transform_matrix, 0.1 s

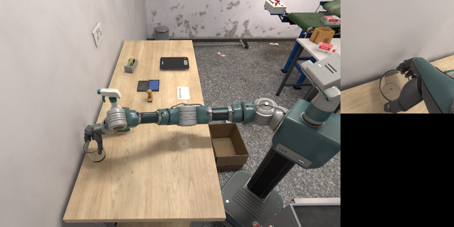R 666 -634 87, 40 2 -91, 4 -100 0, 84, tips 15 -2 124, 21 97 125, 4 97 125, -13 92 122, -27 91 109. Camera 780 -41 799, -50 -49 -72, -70 71 0
matrix: 0.914 0.040 0.404 0.666 0.036 -0.999 0.019 -0.634 0.405 -0.002 -0.914 0.087; gripper: 0.084; thumb: 0.015 -0.002 0.124; index: 0.021 0.097 0.125; middle: 0.004 0.097 0.125; ring: -0.013 0.092 0.122; little: -0.027 0.091 0.109

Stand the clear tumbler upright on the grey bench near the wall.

matrix: 0.914 0.041 0.404 0.657 0.036 -0.999 0.019 -0.630 0.404 -0.003 -0.915 0.118; gripper: 0.096; thumb: 0.015 -0.013 0.123; index: 0.021 0.105 0.125; middle: 0.004 0.105 0.125; ring: -0.013 0.104 0.122; little: -0.028 0.102 0.103
